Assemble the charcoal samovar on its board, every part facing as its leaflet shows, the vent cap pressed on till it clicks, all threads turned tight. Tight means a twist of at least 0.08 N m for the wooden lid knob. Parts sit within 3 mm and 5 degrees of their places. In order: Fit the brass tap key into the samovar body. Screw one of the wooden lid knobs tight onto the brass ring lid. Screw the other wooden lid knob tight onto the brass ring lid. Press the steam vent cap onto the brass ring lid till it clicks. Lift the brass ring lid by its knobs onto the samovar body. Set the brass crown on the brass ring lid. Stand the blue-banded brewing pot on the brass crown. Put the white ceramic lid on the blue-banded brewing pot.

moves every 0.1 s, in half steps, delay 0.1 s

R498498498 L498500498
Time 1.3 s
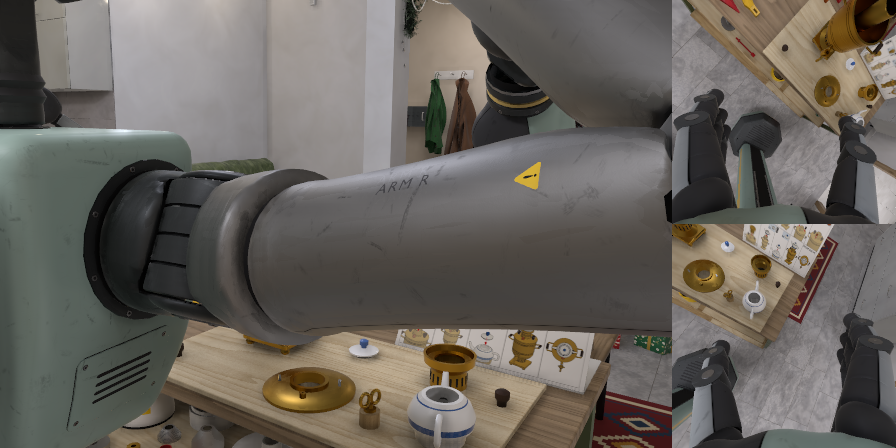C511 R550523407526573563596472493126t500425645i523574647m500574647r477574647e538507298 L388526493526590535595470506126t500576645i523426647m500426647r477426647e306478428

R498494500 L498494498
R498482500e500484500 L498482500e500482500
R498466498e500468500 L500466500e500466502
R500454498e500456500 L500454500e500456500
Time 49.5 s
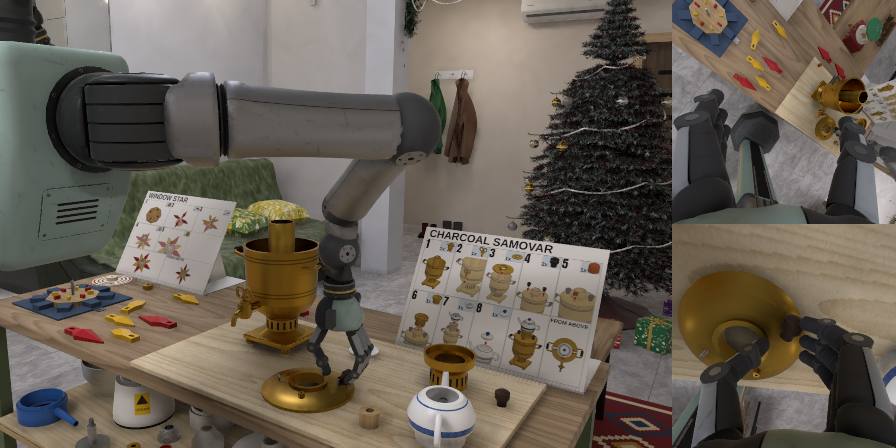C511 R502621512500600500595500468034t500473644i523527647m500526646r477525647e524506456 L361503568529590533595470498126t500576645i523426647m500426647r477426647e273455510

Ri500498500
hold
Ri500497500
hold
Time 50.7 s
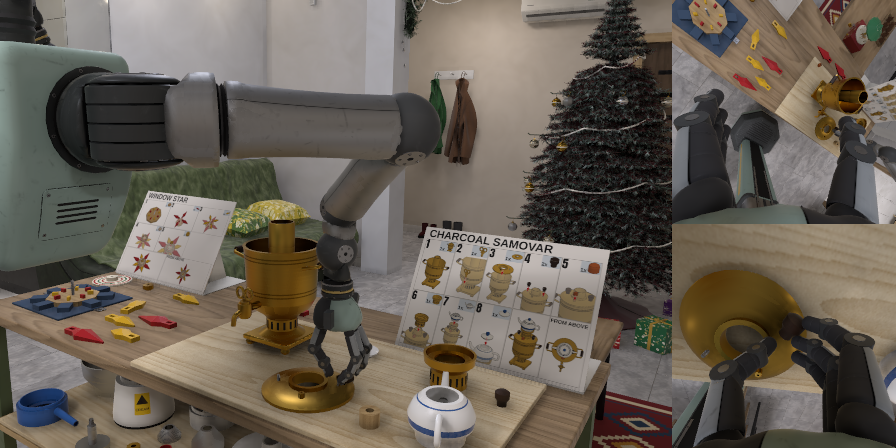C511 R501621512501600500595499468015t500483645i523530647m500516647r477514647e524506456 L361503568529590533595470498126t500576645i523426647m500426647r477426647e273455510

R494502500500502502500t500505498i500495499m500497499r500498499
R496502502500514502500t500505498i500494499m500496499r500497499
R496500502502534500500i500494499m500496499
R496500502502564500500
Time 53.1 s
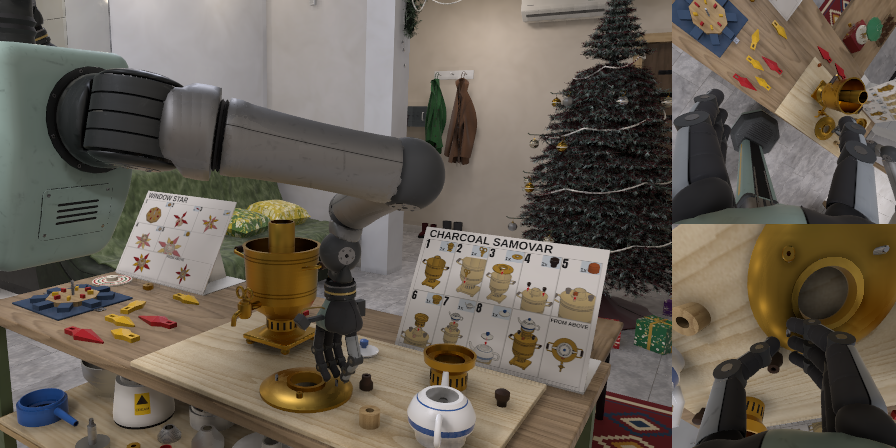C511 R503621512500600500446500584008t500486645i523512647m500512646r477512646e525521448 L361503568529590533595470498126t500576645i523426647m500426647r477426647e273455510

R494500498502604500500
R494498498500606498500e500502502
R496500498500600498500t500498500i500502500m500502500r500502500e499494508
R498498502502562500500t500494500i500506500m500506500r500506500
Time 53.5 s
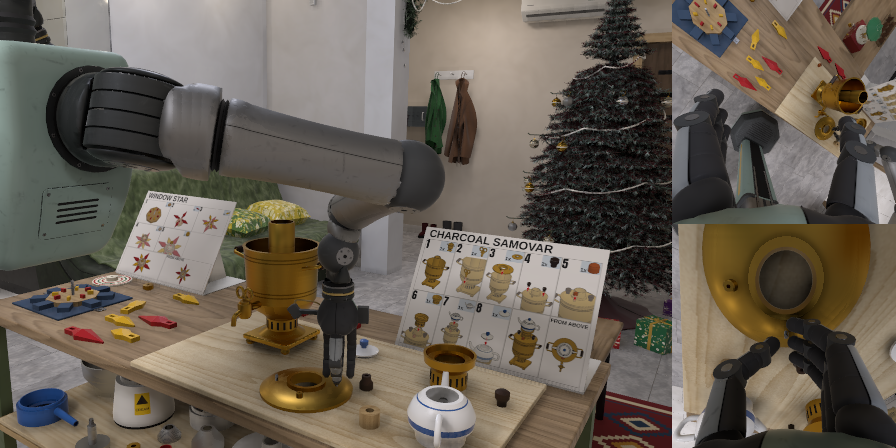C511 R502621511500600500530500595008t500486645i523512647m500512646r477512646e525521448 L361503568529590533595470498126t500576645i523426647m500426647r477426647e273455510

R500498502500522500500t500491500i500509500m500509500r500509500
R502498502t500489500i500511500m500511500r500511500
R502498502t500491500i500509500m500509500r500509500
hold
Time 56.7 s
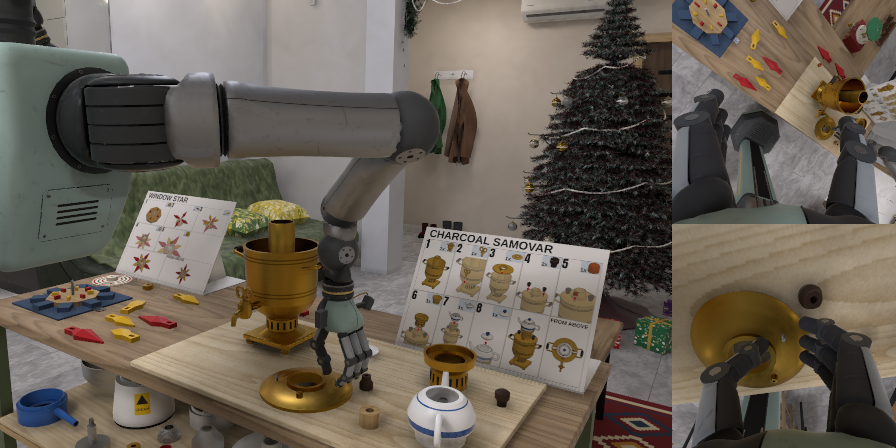C511 R502621512500600500587500451035t500473645i523525647m500525646r477526646e524506456 L361503568529590533595470498126t500576645i523426647m500426647r477426647e273455510

hold
R500498498500496500500
hold
hold
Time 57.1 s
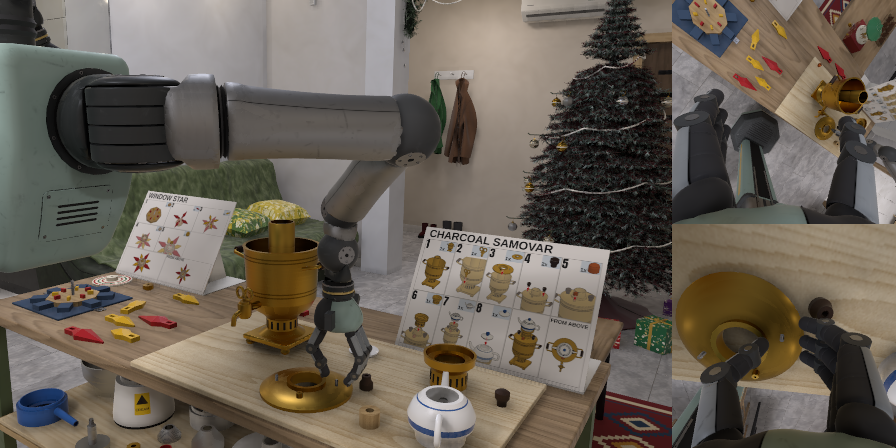C511 R502621512500600500595500468035t500473645i523525647m500525646r477526646e524506456 L361503568529590533595470498126t500576645i523426647m500426647r477426647e274456510

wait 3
R496498498t500503500i500496500m500497500r500497500
R492498497t500507500i500493500m500494500r500494500
R492498499t500510500i500490500m500491500r500491500
R494500500t500511500i500489500m500489500r500489500
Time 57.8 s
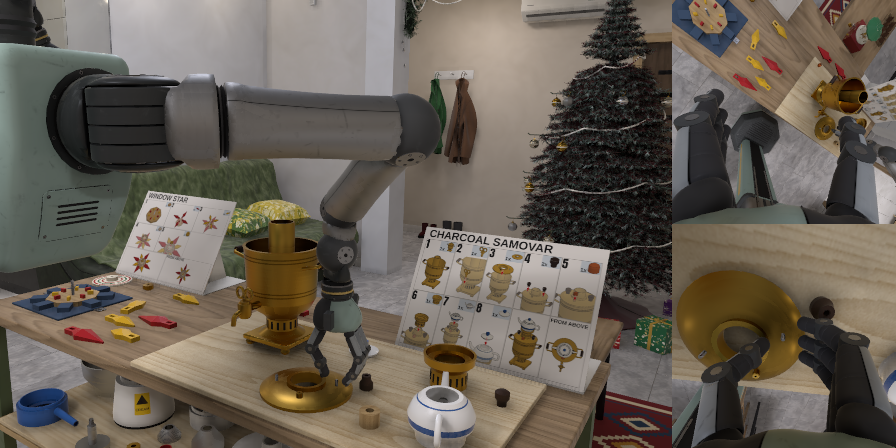C511 R501621512500600500595500468030t500475645i523523647m500523646r477523646e524506456 L361503568529590533595470498126t500576645i523426647m500426647r477426647e273456510

R496500500t500505500i500494500m500496500r500496500
R496498500t500505500i500496500m500495500r500496500
R496498500t500503499i500498499m500499500r500499500
R496498500500502500500t500511495i500494497m500494498r500494498
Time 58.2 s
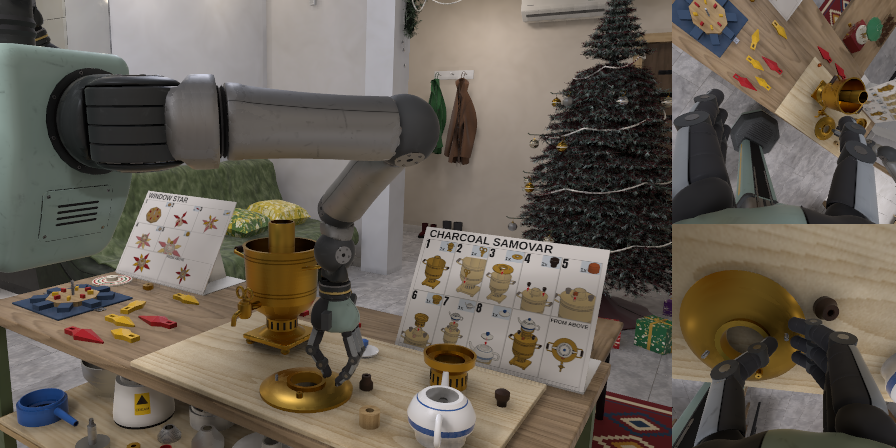C511 R500621513500600500595500468012t500484645i523513647m500514646r477515646e524506457 L361503568529590533595470498126t500576645i523426647m500426647r477426647e273456510

R496500498500516500500t500502500i500499500m500498500r500498500
R498500500500534500500t500504499i500498500m500498500r500498500
R500498502502564500500t500509496i500495498m500495498r500496498
R502498504502590500500t500497501i500501500m500501500r500501500
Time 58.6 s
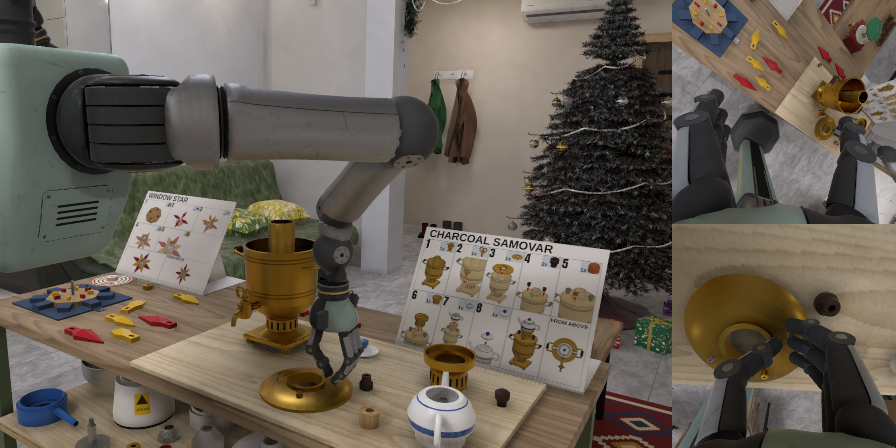C511 R500621513500600500587500451004t500489643i523510646m500512646r477512646e524508456 L360503568529590533595470498126t500576645i523426647m500426647r477426647e273456510

R504500502502604498500m500501501r500501501
R504500502502604498500i500504502
R502498502502604500500t500497502
R504498500500606500500e498516500
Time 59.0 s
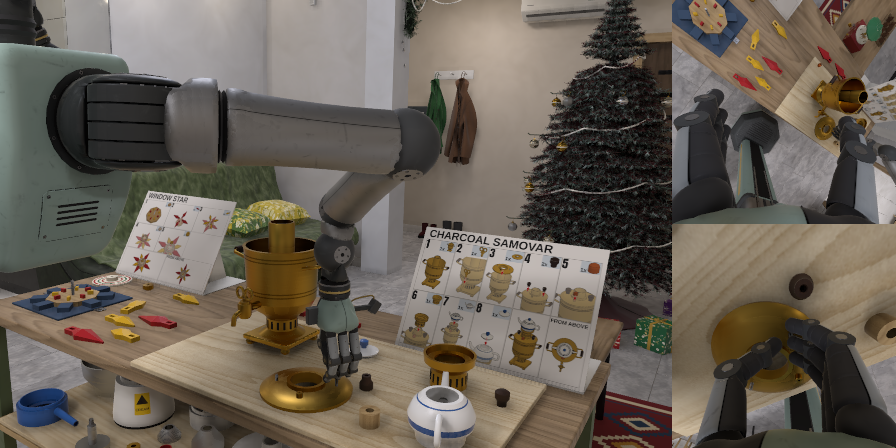C511 R500621514500600500529500404007t500487644i523511646m500512646r477512646e524513454 L361503568529590533595470498126t500576645i523426647m500426647r477426647e273456510

R504500500500604498500
R504500500502604498500
R504500498502604498500
R504500496502606500500
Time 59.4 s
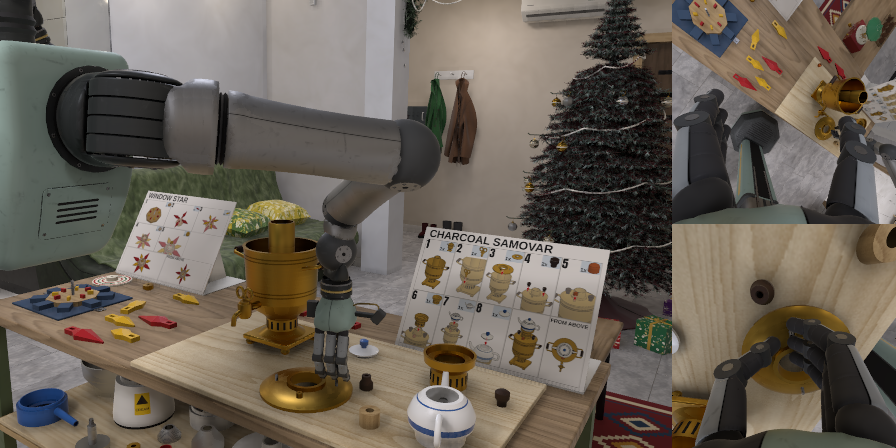C511 R502621515500600500453500412007t500487645i523512647m500511646r477512646e524517453 L360503568529590533595469498126t500576645i523426647m500426647r477426647e273455510

R504500496502606500500e501512492
R506498495500604498500
R504498494500604498500
R500500494502604498500
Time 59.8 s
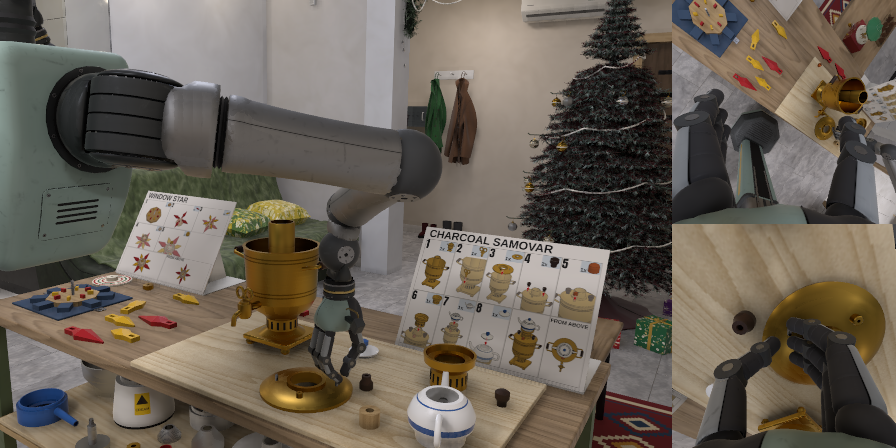C511 R503621514500600500407500463007t500487645i523512647m500511646r477512646e524519451 L361503567529590533595470498126t500576645i523426647m500426647r477426647e273455510

R501500492502604498500
R501498492502604500500e501508490
R499498492502606500500e502492498
R499498494502606498500e502492498
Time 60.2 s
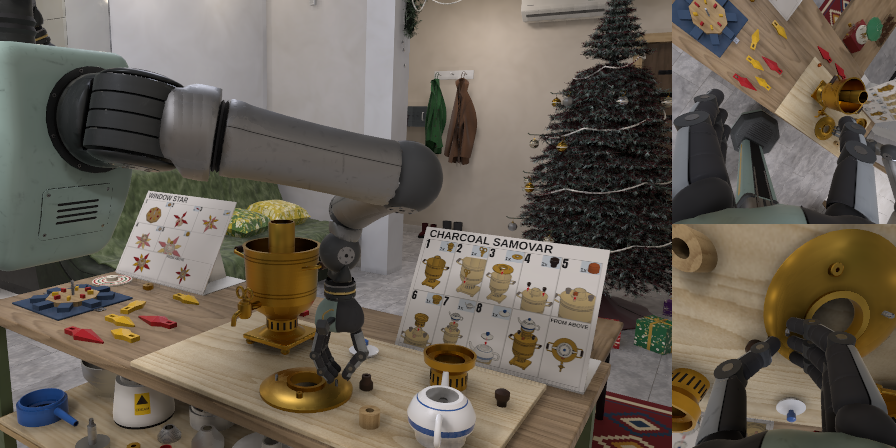C511 R503621513500600500412500548007t500487645i523512647m500511647r477512646e524521449 L361503568529590533595470498126t500576645i523426647m500426647r477426647e273455510

R497500492500606498500
R495500494500606500500e500504498
R495500494502604500500e500498502
R494498496502604498500
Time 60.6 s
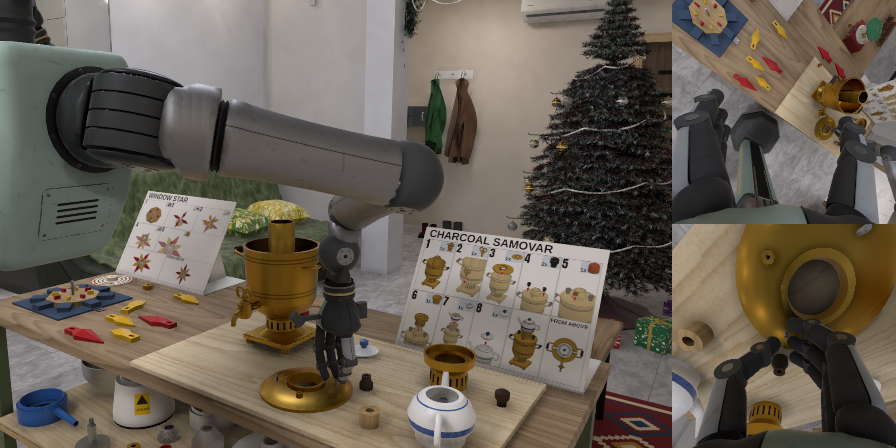C511 R503622512500600500464500593007t500487645i523512647m500511647r477512646e524522448 L361503568529590533595470498126t500576645i523426647m500426647r477426647e273455510

R494498496502606498500e500498502
R494498498502600500500t500498500i500502500m500502500r500501500e500494506
R498498502502562500500t500495500i500505500m500506500r500505500
R500500502500522500500t500491500i500508500m500509500r500508500
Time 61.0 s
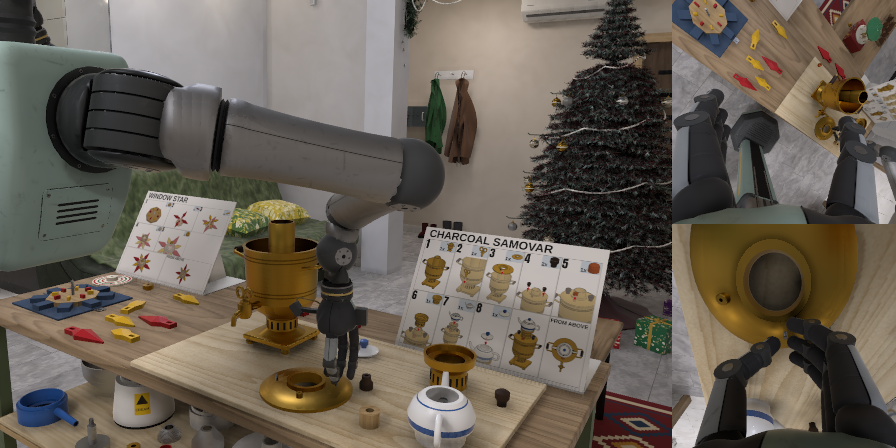C511 R501621511500600500544500590008t500486645i523513647m500512647r477513646e524521448 L361503568529590533595470498126t500576645i523426647m500426647r477426647e273455510

Rt500489500i500510500m500511500r500511500
R502498502t500490500i500510500m500510500r500509500
Rr500506500
R500498500500498500500m500503500
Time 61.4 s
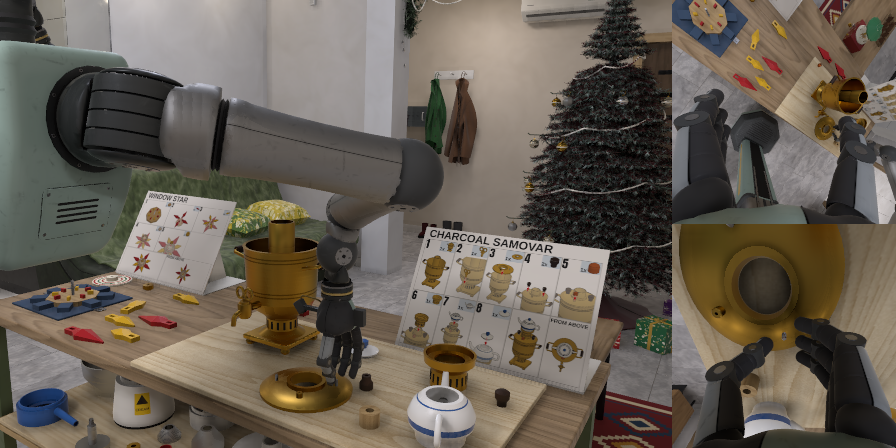C511 R502621512500600500547500588030t500475645i523523647m500524647r477523647e524521449 L361503568529590533595470498126t500576645i523426647m500426647r477426647e273455510

R500498498500486500500i500501500
R502498498500466500500
R502498500500434500500
R500498502500408500500e501482510
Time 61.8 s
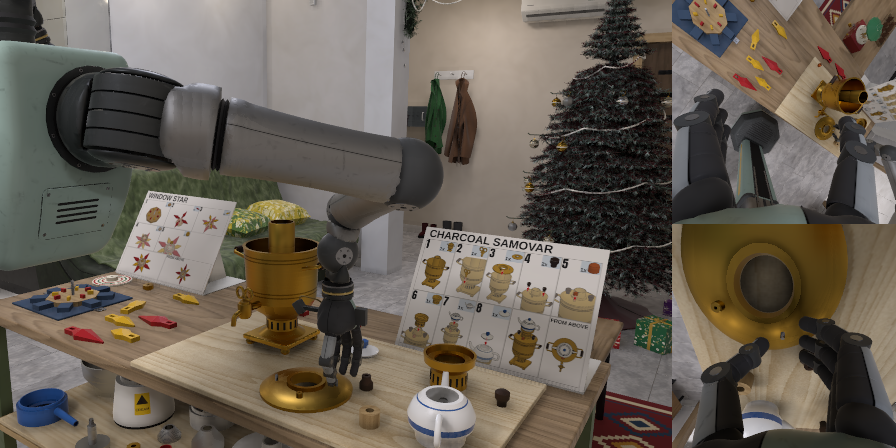C511 R502621512500600500530500595034t500473645i523526647m500525647r477525647e524520449 L361503568529590533595470498126t500576645i523426647m500426647r477426647e273455510

R500498502498398502500
R500498500498396502500
R500500500500394502500
R500498500500394500500e499482512
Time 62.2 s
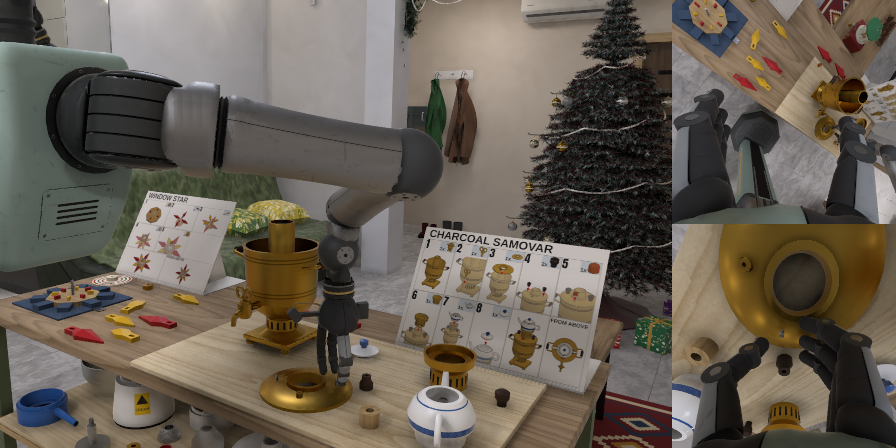C511 R502621513500600500466500594035t500473645i523526647m500525647r477525647e524518451 L361503568529590533595470498126t500576645i523426647m500426647r477426647e273455510

R500498500498396500500
R498498502498394500500
R498500500498394502500e499480510
R498498500500396502500
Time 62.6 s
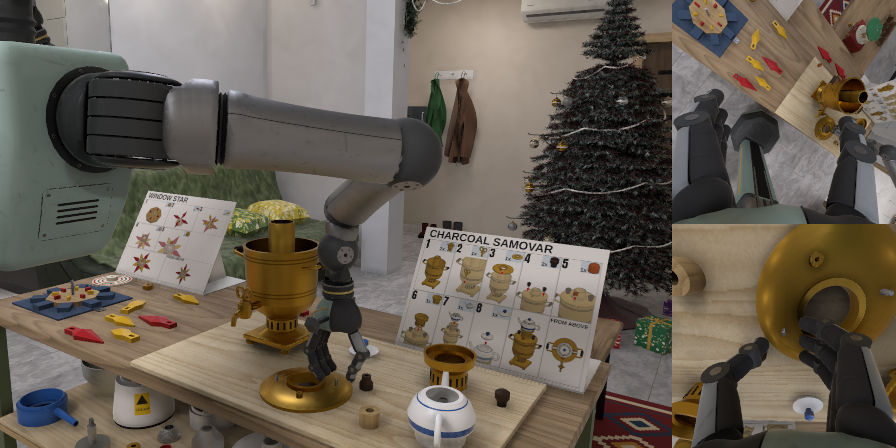C511 R502621513500600500409500540035t500473645i523526647m500525647r477525647e524514453 L361503568529590533595470498126t500576645i523426647m500426647r477426647e273455510

R498498500500394502500
R496498500498396500500
R498498498498396500500e497480514
R498498498500394502500
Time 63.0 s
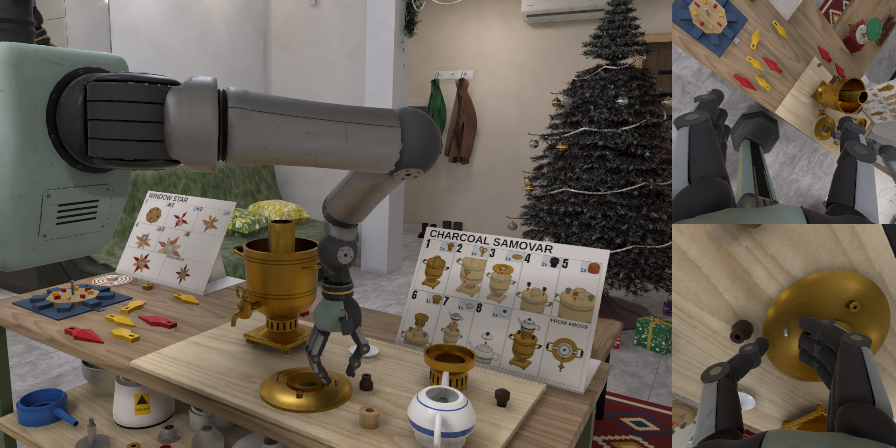C511 R501621514500600500411500455035t500473645i523526647m500525647r477525647e524509456 L361503567529590533595470498126t500576645i523426647m500426647r477426647e274456510

R498498496500396502500
R496498498500396500500
R496498496498396500500e495494510
R498500496498394500500
